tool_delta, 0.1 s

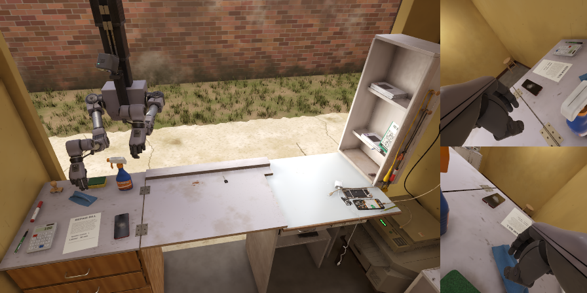R -737 988 1049, 0 100 0, 30 1 -95, 23, tips 15 28 124, 22 65 125, 5 66 125, -11 40 66, -27 38 60. L -431 803 1091, 0 100 0, -1 0 100, 26, tips 15 -26 125, 22 -67 126, 5 -67 125, -11 -40 66, -27 -37 59. Base. Camera 1086, 0 57 82, 100 0 0

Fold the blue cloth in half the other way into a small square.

R468499508500499519501t500499500i500501500m500501500r500500500l500501500 L500500500500500500501t499499500i500500500m500500500r500500499l500500500 B500500500
